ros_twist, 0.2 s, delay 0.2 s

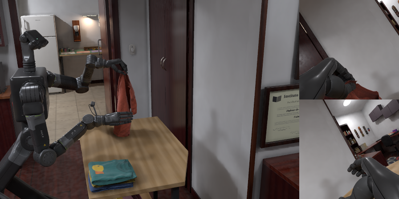R 510 -92 201, 87 45 -21, 50 -79 36, 68, tips 15 5 124, 21 88 126, 4 88 125, -12 89 122, -27 89 109. L 556 127 412, 65 -10 -75, -76 -2 -65, 0, tips 17 -39 124, 22 -52 126, 4 -48 124, -12 -47 122, -28 -49 110. Base. Camera 208 -1812 834, 24 92 -30, 97 -26 -3

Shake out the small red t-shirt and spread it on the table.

right_twist: {linear: {x: 0.000, y: 0.000, z: 0.000}, angular: {x: 0.00, y: 0.00, z: 0.00}}
right_gripper: {position: 0.068}
right_thumb: {thumb_x: 0.000, thumb_y: 0.000, thumb_z: 0.000}
right_index: {index_x: 0.000, index_y: 0.000, index_z: 0.000}
right_middle: {middle_x: 0.000, middle_y: 0.000, middle_z: 0.000}
right_ring: {ring_x: 0.000, ring_y: 0.000, ring_z: 0.000}
right_little: {little_x: 0.000, little_y: 0.000, little_z: 0.000}
left_twist: {linear: {x: -0.017, y: 0.006, z: 0.105}, angular: {x: -0.06, y: -0.20, z: -0.42}}
left_gripper: {position: 0.000}
left_thumb: {thumb_x: 0.000, thumb_y: 0.000, thumb_z: 0.000}
left_index: {index_x: 0.000, index_y: 0.000, index_z: 0.000}
left_middle: {middle_x: 0.000, middle_y: 0.000, middle_z: 0.000}
left_ring: {ring_x: 0.000, ring_y: 0.000, ring_z: 0.000}
left_little: {little_x: 0.000, little_y: 0.000, little_z: 0.000}
cmd_vel: {linear: {x: 0.000, y: 0.000}, angular: {z: 0.00}}
